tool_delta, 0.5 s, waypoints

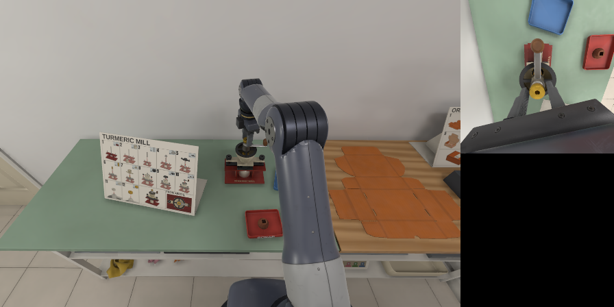R 70 550 619, 0 100 1, 31 1 -95, 38. Base. Camera 781, 0 71 70, 100 0 0

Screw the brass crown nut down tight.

R500500499500500365500 B500500500
